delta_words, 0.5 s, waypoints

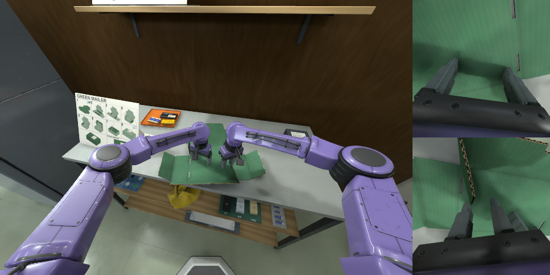R 102 561 396, -8 100 -1, -93 -7 -37, 34. L -26 606 453, 0 100 0, -90 0 43, 80. Base. Head 0 44. Camera 621, 0 69 72, 100 0 0

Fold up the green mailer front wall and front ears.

R left 5 up 35 near 13 tipaway 1 ccw 24 tipright 4 open 19 L left 1 down 6 near 1 tipaway 0 open 1 B500500500
